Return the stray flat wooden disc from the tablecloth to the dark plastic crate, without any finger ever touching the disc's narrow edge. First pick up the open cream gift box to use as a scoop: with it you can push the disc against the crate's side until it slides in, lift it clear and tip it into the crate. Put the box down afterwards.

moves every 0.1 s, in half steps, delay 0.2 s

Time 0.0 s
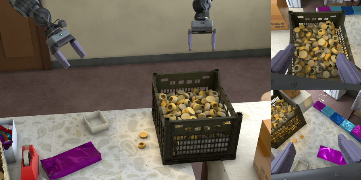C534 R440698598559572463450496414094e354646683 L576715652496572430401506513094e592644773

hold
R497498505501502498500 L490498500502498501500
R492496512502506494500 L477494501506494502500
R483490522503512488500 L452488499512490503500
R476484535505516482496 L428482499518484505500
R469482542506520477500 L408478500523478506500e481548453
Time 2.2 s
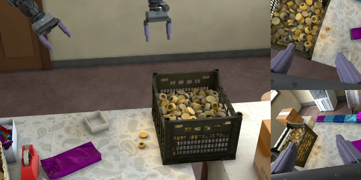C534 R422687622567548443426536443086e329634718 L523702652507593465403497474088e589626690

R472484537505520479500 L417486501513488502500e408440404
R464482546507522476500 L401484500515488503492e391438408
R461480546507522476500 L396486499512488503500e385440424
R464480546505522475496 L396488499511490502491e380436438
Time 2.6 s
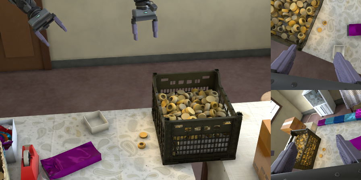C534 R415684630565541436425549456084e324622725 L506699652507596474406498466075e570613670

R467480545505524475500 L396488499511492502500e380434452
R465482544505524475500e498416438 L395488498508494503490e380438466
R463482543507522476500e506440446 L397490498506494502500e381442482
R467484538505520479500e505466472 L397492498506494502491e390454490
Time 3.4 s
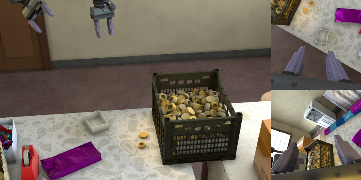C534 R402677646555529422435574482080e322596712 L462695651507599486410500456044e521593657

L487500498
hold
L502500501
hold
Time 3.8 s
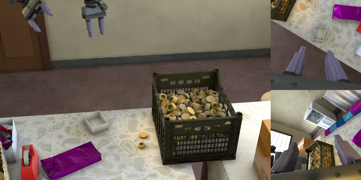C534 R402677646555528421436574482080e322596712 L457695651507599487411500455044e517594658

L500500500
R500506500e499504494 L500506500
R500512500e501512496 L500514500e500512500
R500520500e501518498 L500520500e500520500
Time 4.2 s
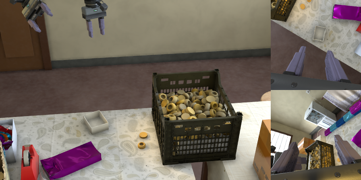C534 R402677646555528421435574481080e322597712 L457695651507599487411500455044e518594658

R500526500e500526500 L500526500e500526500
R500532500e501532498 L500532500e502532501
R500538500e501538498 L500538500e502538501
R500544500e501544498 L500544500e500546500
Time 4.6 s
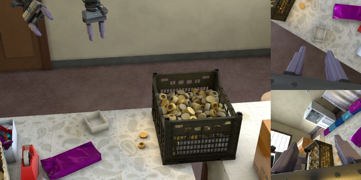C534 R402683646555528421435574482080e322603712 L457701651507599487411500455044e518600658

R500550500e499552504 L500550500e500548500
R500556500e498558513 L500556500e500552500
R500554500e497558512 L500554500e500552500
R500548500e499550504 L500548500e500548500
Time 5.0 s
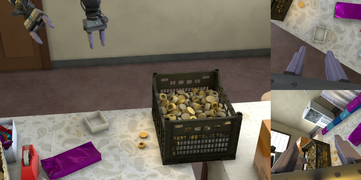C534 R402694646555528421435574482080e322614713 L457712651507599487411500455044e517611658

R500544500e499542497 L500542500e500542500
R500546500e500544500 L500544500e500544500
R500544500e499546502 L500546500e500544500
R500542500e500544500 L500544500e500544500
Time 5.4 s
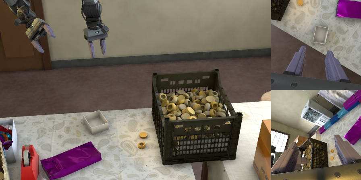C534 R402705646555528421436574482080e322625714 L457723651507599487411500455044e517621658

R500544500e501544498 L500542500e500544500
R502546501e500544500 L500544500e500544500
R500542500e501542498 L500542500e500542500
R500538500e499536497 L499538502e500540500
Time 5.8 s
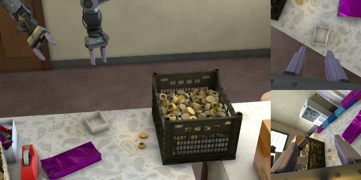C534 R402715646555528421436574482080e322635714 L457733651507599487411500455044e517631658

R500538500e501536498 L500538500e500538500
R500534500e501534498 L500536500e500534500
R500530500e500532500 L500532500e500532500
R500534500e501534503 L500534500e500534500
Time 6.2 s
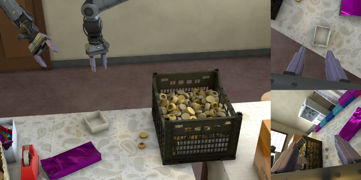C534 R402723646555528421436574482080e322643714 L457741651507599487411500455044e517640658

R500534500e499536502 L500534500e500534500
R500532500e499530497 L500530500e502532501
R500536500e499536497 L498536499e502536501
R500544500e501542498 L500542500e500542500
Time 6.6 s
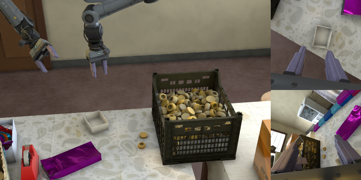C534 R402730646555528421436574482080e322650714 L457748651507599487411500455044e517647658

R500544500e500544500 L502544501e500544500
R500542500e499542502 L500542500e500542500
R500542500e499544502 L498544499e500542500
R500542500e499540497 L500542500e500542500
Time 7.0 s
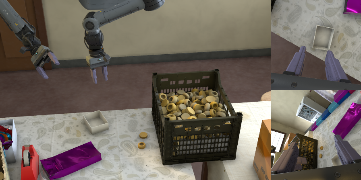C534 R402740646555528421435574482080e322660714 L457758651507599487411500455044e517657658

R500542500e499542497 L500542500e503544499
R500544500e501544498 L500544500e503544499
R500546500e500546500 L500546500e500546500
R500546500e500546500 L500546500e500544500
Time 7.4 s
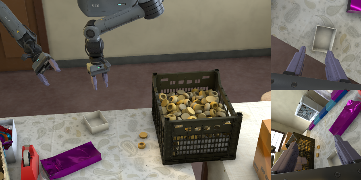C534 R402750646555528421436574482080e322670714 L457768651507599487411500455044e517666658

R500542500e501542498 L500542500e500544500
R500542500e500542500 L500540500e500542500
R500542500e499542502 L500542500e500540500
R500538500e501536496 L500540500e500538500
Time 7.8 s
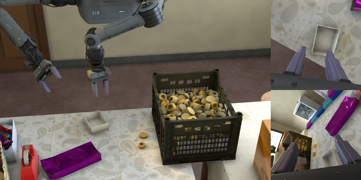C534 R402759646555528421436574481080e322679714 L457777651507599487411500455044e517676658

R500532500e502528487 L500532500e503536499
R500526500e503522485 L500524500e503530499
R500520500e502518494 L500518500e503520499
R500512500e500512500 L500512500
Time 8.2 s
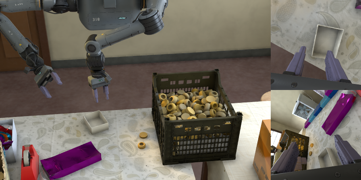C534 R402767646555528421435574482080e322686712 L457785651507599487411500455044e518684658

hold
hold
L500502500
hold
hold
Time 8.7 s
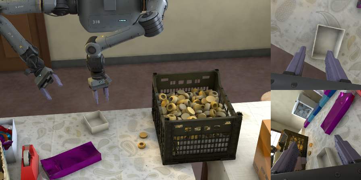C534 R402768646555528421435574482080e322688712 L457786651507599487411500455044e518685658

L501514498
L502532497500500500495
L503556495
L505574493500500500492
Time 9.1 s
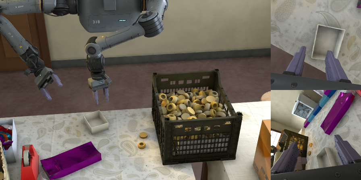C534 R402768646555528421435574482080e322688712 L457788650507599487411500455044e517688658

L506580492
L506576492
L505566493499502502500
L503556492
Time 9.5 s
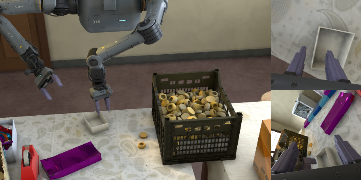C534 R402768646555528421435574482080e322688712 L458804649507599488411501455036e515698659

L502542494
L502532497
L499516497
L501506498
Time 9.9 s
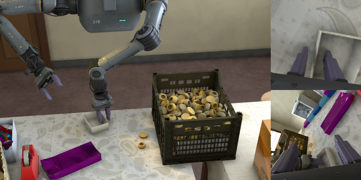C534 R402768646555528421435574482080e322688712 L459815648506599487410500456036e514705660

hold
L502500501500500500464
hold
hold
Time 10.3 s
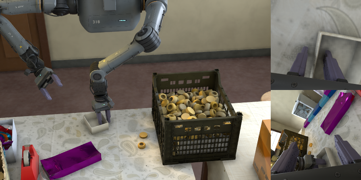C534 R402768646555528421435574482080e322688712 L459817647506599487410500456036e514705660

hold
hold
hold
hold
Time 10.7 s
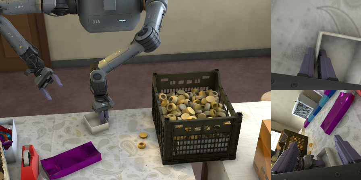C534 R402768646555528421435574482080e322688712 L459817647506599487410500456007e514705660

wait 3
L498484499
L499466497
L503442495498500503500
R503500499 L507422490496502509500
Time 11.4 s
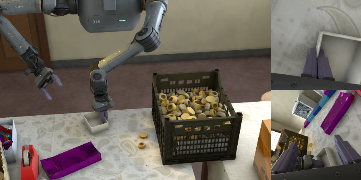C534 R402768646555528421435574482080e322688712 L459814647506599487410500456006e515703659

R516498499 L512428479494504520500
R530498499 L515444471491506528500
R550498501 L518456471489508531500
R568496500 L516460472487510533500
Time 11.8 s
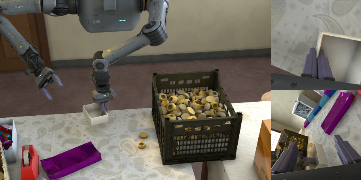C534 R404768646555528421435574481080e322691715 L461800644495598483410488458006e531694657

R577494501 L518460471489510534500
R579492501 L519460469489508534500
R580492499 L517460468487508533500
R579494498 L516460470487508533500
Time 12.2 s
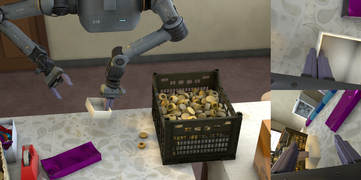C534 R419767646555528421435574482080e324713733 L465790637470592475413463466006e554691661

R578494500 L516460472489508531500
R579494501 L515462474490508529500
R578494500 L512472479491506523500
R573494499 L509482487494504515500
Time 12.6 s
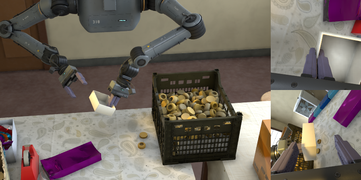C534 R436765646555528421435574482080e335736740 L468781631448580469423441476006e572693670

R556494500 L503490495
R536496500
R516498501
R504500501501500498500
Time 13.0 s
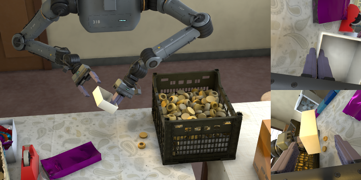C534 R451764646555528421436574482080e348750741 L470777629440574468428433480006e576694673

hold
hold
R504502491
R511506481500500500495
